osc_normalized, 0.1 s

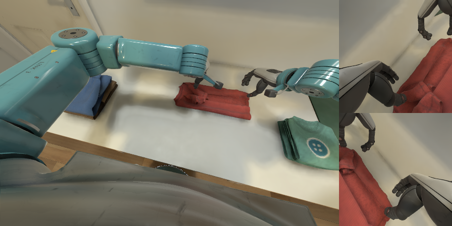R 561 -248 72, 11 3 -99, 95 28 11, 42, tips 15 18 124, 21 75 126, 4 76 125. L 557 -36 75, 12 -3 -99, -97 22 -12, 42, tips 15 -19 124, 21 -75 126, 4 -76 125. Base. Head 12 62. Camera 179 14 452, 46 10 -88, 21 -98 0

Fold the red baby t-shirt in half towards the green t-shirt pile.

[0.001, -0.004, 0.019, -0.003, 0.010, 0.024, 0.11, 0.000, 0.000, 0.000, 0.000, 0.000, 0.000, 0.000, 0.000, 0.000, 0.003, 0.013, 0.019, 0.010, 0.011, -0.025, 0.13, 0.000, 0.000, 0.000, 0.000, 0.000, 0.000, 0.000, 0.000, 0.000, 0.000, 0.000, 0.000, 0.000, 0.000]
